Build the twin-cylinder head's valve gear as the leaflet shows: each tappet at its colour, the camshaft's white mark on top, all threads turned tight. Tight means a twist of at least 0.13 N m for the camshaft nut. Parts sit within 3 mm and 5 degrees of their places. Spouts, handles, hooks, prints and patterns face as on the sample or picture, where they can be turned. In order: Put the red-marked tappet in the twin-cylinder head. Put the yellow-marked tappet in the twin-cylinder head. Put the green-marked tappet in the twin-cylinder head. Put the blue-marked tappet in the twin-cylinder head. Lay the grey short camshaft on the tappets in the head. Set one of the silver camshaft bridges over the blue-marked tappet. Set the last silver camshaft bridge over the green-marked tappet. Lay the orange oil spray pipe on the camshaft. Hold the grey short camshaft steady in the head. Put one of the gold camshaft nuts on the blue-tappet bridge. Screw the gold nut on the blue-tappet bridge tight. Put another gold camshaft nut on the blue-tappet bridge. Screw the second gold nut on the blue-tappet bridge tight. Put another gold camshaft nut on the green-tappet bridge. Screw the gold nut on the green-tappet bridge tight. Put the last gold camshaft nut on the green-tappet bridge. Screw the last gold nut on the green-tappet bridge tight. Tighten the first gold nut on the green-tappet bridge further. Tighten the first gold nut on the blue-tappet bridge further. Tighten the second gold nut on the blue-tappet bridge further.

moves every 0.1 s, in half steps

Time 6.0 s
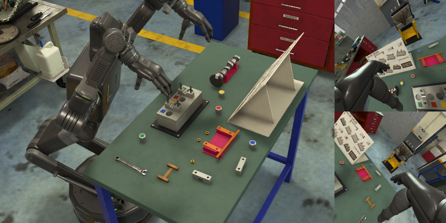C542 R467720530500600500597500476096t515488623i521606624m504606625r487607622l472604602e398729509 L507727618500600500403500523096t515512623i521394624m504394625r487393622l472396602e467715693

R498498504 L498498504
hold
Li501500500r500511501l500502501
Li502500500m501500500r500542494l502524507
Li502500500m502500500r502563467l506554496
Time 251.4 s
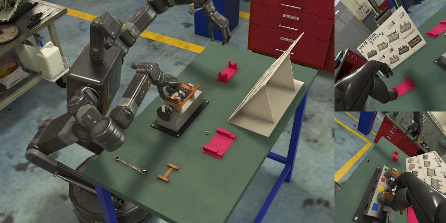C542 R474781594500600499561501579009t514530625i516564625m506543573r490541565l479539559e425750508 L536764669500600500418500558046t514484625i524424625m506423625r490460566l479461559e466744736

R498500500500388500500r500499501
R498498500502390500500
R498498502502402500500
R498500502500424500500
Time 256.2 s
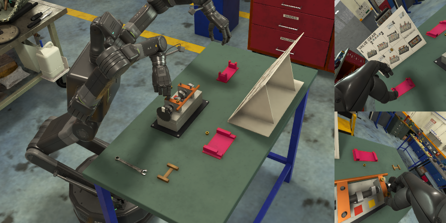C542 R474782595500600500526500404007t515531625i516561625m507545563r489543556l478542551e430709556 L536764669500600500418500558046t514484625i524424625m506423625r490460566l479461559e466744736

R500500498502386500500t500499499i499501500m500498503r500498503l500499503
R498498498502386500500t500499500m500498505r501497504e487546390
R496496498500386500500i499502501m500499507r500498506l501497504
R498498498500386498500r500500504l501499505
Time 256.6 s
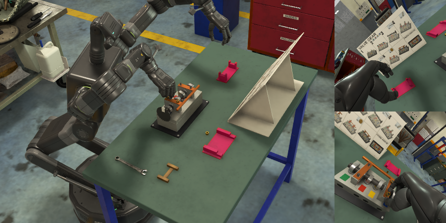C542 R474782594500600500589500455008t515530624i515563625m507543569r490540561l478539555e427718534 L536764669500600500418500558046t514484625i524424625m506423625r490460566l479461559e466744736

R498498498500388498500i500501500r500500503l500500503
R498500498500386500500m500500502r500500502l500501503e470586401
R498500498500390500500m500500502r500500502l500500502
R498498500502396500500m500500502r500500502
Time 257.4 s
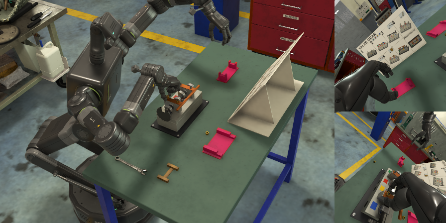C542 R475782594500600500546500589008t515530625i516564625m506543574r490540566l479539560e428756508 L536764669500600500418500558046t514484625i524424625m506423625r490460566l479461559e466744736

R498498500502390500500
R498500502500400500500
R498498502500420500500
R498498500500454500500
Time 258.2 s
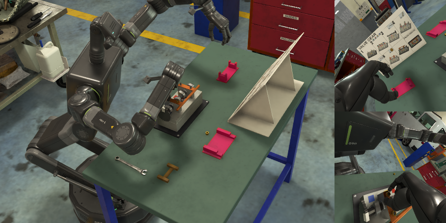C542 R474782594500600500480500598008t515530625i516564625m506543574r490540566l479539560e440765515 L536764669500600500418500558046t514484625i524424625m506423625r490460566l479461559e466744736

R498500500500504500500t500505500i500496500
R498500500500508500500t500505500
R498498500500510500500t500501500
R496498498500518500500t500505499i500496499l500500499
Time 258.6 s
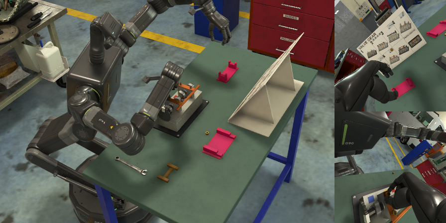C542 R475782594499600500485500599003t515534625i516561625m506543574r490540566l479539560e440764515 L536764669500600500418500558046t514484625i524424625m506423625r490460566l479461559e466744736

R496498498500532500500t501510497i501491497m500500498r500500497l500500498e475486482
R498498498500554498500t502515495i502486495m500500497l500500497
R498498500500572498500r500500497
R496498498500588500500m500500497r500500497l501501498
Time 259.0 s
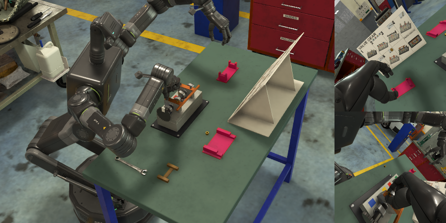C542 R475782594500600500529500596000t515536624i516559625m506543571r490540563l479539557e433761510 L536764669500600500418500558046t514484625i524424625m506423625r490460566l479461559e466744736

R496498498500598500500m500500497l501501498
R498498500500604500500m500500497r500500497l501501498e468446495
R498498500500606500500t501512496m500500497l500500498
R496498500500606498500m500500497r500501497l500500498
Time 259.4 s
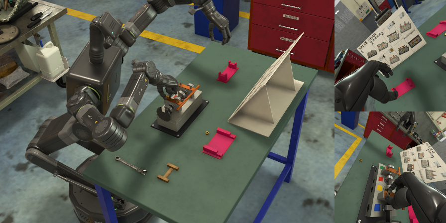C542 R474782594499600500586501551000t515536624i516559625m506544567r490540560l479540554e426750508 L536764669500600500418500558046t514484625i524424625m506423625r490460566l479461559e466743736

R498498500500608498500e516424546
R498498500500612500500m500500497r500501498l500501498
R498498500500616500500
R498498500500616500500e542422596
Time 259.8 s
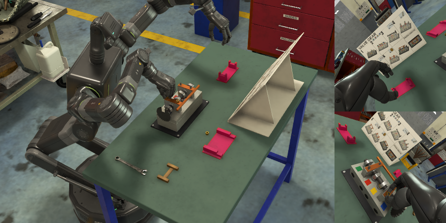C542 R474782594500600500596500472000t515536624i516558624m506544564r490541557l478541552e431735521 L536764669500600500418500558046t514484625i524424625m506423625r490460566l479461559e466744736

R498498500500616500500i502489496m500501498r500501499l500501499e533422605
R498498500500616500500e519424608
R498498500500616500500e504426613
R498498498500616500500t502514495r499501499e505448603
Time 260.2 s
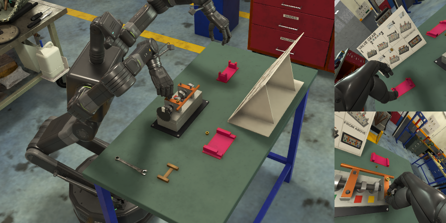C542 R474782594500600500543500410001t514536624i516558624m506545563r490542556l478542551e435718543 L536764669500600500418500558046t514484625i524424625m506423625r490460566l479461559e466744736

R498498498500616500500
R498498498500616500500e509480579
R498498498500614500500
R496498500500606500500e494478568
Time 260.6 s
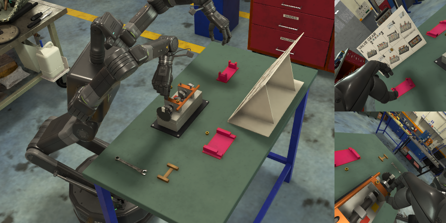C542 R474782595500600499461499408001t514535624i516558624m506545563r490543556l478542551e437713559 L536764669500600500418500558046t514484625i524424625m506423625r490460566l479461559e466744736

R496498498500590500500e472462586
R498496498500562498500e467464581
R498496498502530498500
hold
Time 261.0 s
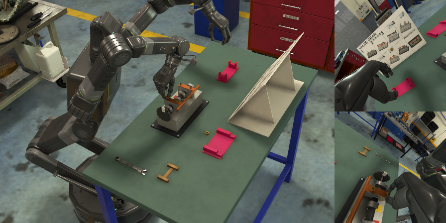C542 R474782595500600499430500429001t514536624i516558624m506545563r490543556l478542551e432708573 L536764670500600500418500558046t514484625i524424625m506423625r490460566l479461559e466744736

hold
Rt504514495
R496496498500490500500t502507498i501495498
R496496498500478500500t500499500i500499500e503504488
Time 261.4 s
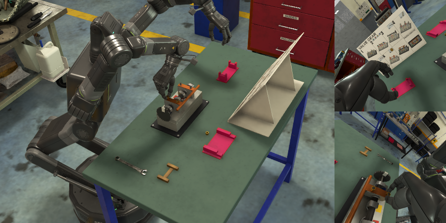C542 R474782595500600500433500426001t515535624i516558624m506545563r490543556l478542551e432708573 L536764669500600500418500558046t514484625i524424625m506423625r490460566l479461559e466744736

R496496498500454500500i500501500e511512463
R498498498500424500500t500499500i500502500
R498498498500402500500t500499500i500502500
R496498500500390500500t500498500i500502500e487502443
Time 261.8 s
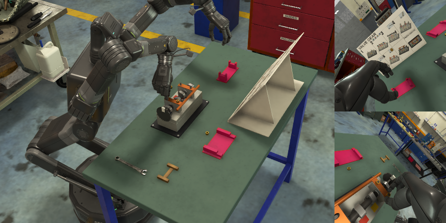C542 R474782594500600500486500401005t515532624i516560625m506545563r490543556l478542551e431708565 L536764669500600500418500558046t514484625i524424625m506423625r490460566l479461559e466744736

R496498500500388500500i500501500e495516417
R498498498502388500500i500499500
R500498496502388500500t500499500i500499500m500500501r500500501l500500501
R498498498500388500500t500499500i499501500m500499505r500500503l501498503e489546393
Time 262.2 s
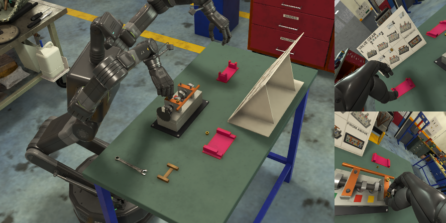C542 R474782594500600500563501423006t514531624i516560625m506544563r490543557l478542552e429712546 L536764669500600500418500558046t514484625i524424625m506423625r490460566l479461559e466744736

R498498500500388500500i499503500m500499504r500499503l501497504
R498500498500386500500t501499500m500499508r500498506l500499504
R498498498500386500500r500499504l500500502e467574391
R498498498502386500500i500501501m500500503r500500504l500500502
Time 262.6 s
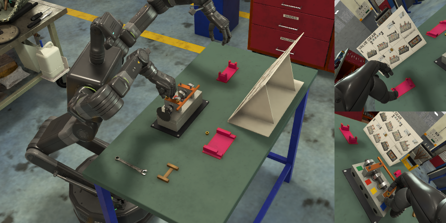C542 R474782594499600500600501495008t515530624i515564625m506543571r490541562l478540556e425726523 L536764669500600500418500558046t514484625i524424625m506423625r490460566l479461559e466744736

R498498500502390500500m500500502r500500502
R498500498502396500500m500500502r500500502l500500502e481578438
R500500500502400500500r500500502e502582456
R500498502502398500500m500501502r500500502e536606473
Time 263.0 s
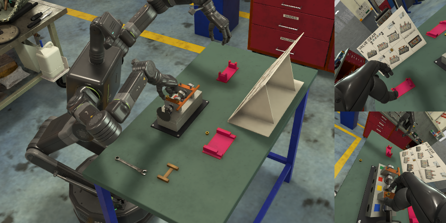C542 R474782594500600500576500565008t515530624i516564626m506543573r490541565l478540558e422743509 L536764669500600500418500558046t514484625i524424625m506423625r490460566l479461559e466744736

R498500500500394500500l501500501e555612491
R498500498500390500500r500499501
R498498500500390500500
R498498502502402500500l500499501
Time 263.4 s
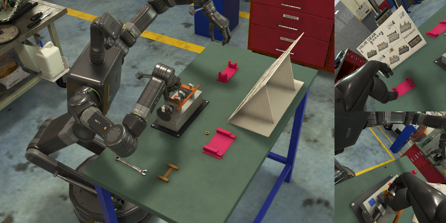C542 R474782594499600500508500600009t515530624i516564626m506544574r490540566l478540559e434761510 L536764669500600500418500558046t514484625i524424625m506423625r490460566l479461559e466744736

R498498502502420500500
R498498500500454500500
Rl501500500
hold
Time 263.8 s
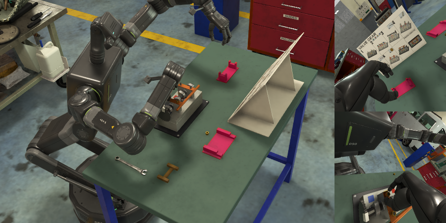C542 R474782594499600500479500598009t515530624i516564626m506544574r490540566l479539559e441765515 L536764669500600500418500558046t514484625i524424625m506423625r490460566l479461559e466744736

hold
hold
R498500500500502498500t500502500i500496500
R498500500500504498500t500505500i500494500
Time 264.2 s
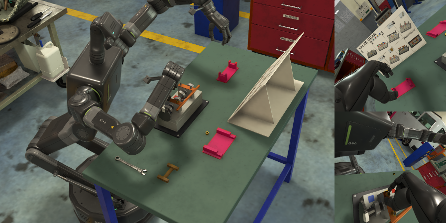C542 R475782594500600500480500598007t515531624i516562626m506544574r490540566l479539559e441765515 L536764669500600500418500558046t514484625i524424625m506423625r490460566l479461559e466744736

R498500500500506500500e494494495
R498498498500510500500t500502500i500496499
R498498498500520500500t500506498i501492497m500500499r500500498l500500499
R498498498500532500500t501510496i502487495m500500497r500500497l500500497
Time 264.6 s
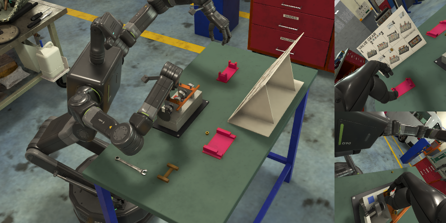C542 R475782595499600500491500600002t515534624i516559625m506544574r490540565l479539559e439764514 L536764669500600500418500558046t514484625i524424625m506423625r490460566l479461559e466744736

R496498498500552500500i502489496
R496498498500572500500t502511496i502487495m500500497r500500497l501501497
R496498498500590498500t502512496m500500497r500500497e448466471
R496496498500600498500m500500497l501501498
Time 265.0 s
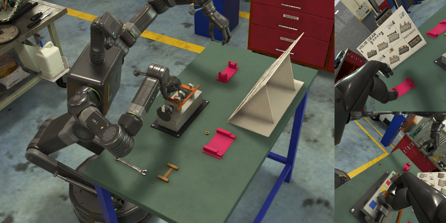C542 R475782594500600500545500589001t515535623i516558625m506544570r490540562l479540555e430759508 L536764669500600500418500558046t514484625i524424625m506423625r490460566l479461559e466744736

R496496498500604500500m500500497r500500497l500500498
R496498498500604500500m500500497l500500498e481436510
R496498500500606500500m500500497r500501497l500500498
R496496500498608498500
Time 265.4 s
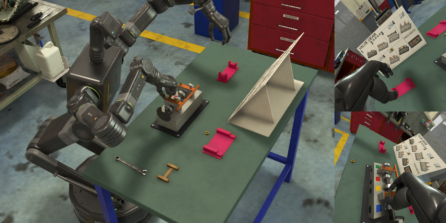C542 R474782594499600501594500533001t515536623i516558625m507544566r490540559l479540553e426747510 L536764669500600500418500558046t514484625i524424625m506423625r490460566l479461559e466743736

R498498498498612500500m500500497r500501498l500501498
R498498498498616500500e541416586
R498498498498616500500
R496498500498614500500i502488496m500501499r500501499e533424605
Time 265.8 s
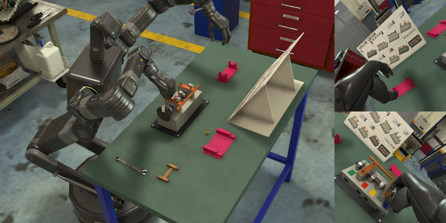C542 R474782594500600501588501452001t515535623i516557625m507544564r490541557l478541551e433731526 L536764669500600500418500558046t514484625i524424625m506423625r490460566l479461559e466744736

R496498500498616500500e518422612
R496498500498616500500e502424613
R496498500500616500500r499501499e507448603
R498498498500616500500
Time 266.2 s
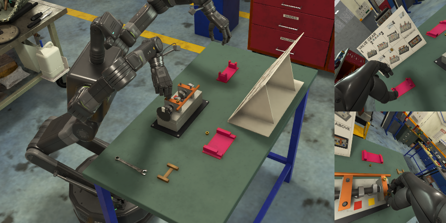C542 R474782594500600500522500403001t515535623i516557625m507545563r490542556l478541551e435716548 L536764669500600500418500558046t514484625i524424625m506423625r490460566l479461559e466744736

R498498498500614500500e509480577
R498498498500614500500e506484569
R496498500498606500500e494478570
R496498500500592500500e474464586
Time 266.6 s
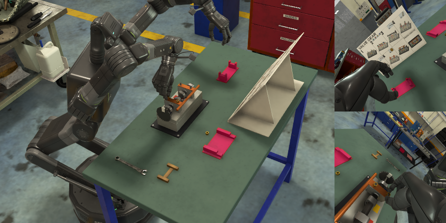C542 R474782594499600499446499416001t515535624i516557625m507545563r489542556l478541551e436712563 L536764669500600500418500558046t514484625i524424625m506423625r490460566l479461559e466744736

R498496500500564498500e467466579
R498496498502528498500
R498498498502506500500
hold
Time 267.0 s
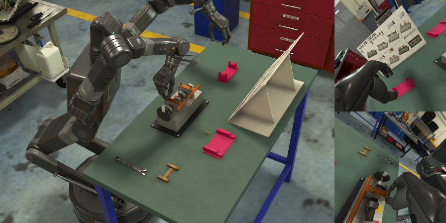C542 R474782594500600500430500429001t515535623i516557625m507545563r489542556l478541551e432708573 L536764669500600500418500558046t514484625i524424625m506423625r490460566l479461559e466744736

hold
R498496498500486500500t502506498i501494498
R498496498500468500500t501500500i500499500e506506478
R498496498500438500500t500499500i500501500e510510455
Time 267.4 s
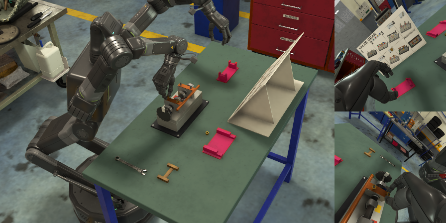C542 R474782595500600500442500418003t515534624i516558625m507545563r489542556l478541551e432708571 L536764669500600500418500558046t514484625i524424625m506423625r490460566l479461559e466744736

R498496498502412500500t499498500i500501500
R496498498502394500500t499498500i500502500
R494498499500388500500t500498500e488508433
R496498500500386498500
